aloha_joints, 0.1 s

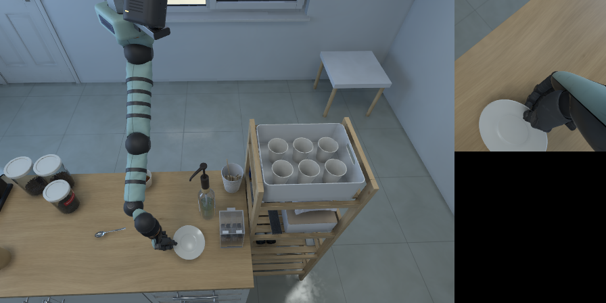R joints 40 47 27 -40 -72 115, 531 -278 916, 35 66 -67, -30 -59 -75, 0, tips 16 45 123, 22 59 123, 5 56 123, -12 42 56, -28 39 52. Torso joints 440. Base. Camera 1016 -406 2142, -46 41 -78, 65 76 1
[0.702, 0.827, 0.467, -0.694, -1.265, 2.013, 0.00, 0.016, 0.045, 0.123, 0.022, 0.059, 0.123, 0.005, 0.056, 0.123, -0.012, 0.042, 0.056, -0.028, 0.039, 0.052, 0.440, 0.000, 0.000, 0.000]

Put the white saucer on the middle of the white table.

[0.821, 0.864, 0.406, -0.942, -1.191, 2.209, 0.00, 0.019, 0.068, 0.111, 0.021, 0.049, 0.120, 0.005, 0.045, 0.118, -0.012, 0.043, 0.055, -0.027, 0.039, 0.051, 0.440, 0.000, 0.000, 0.000]
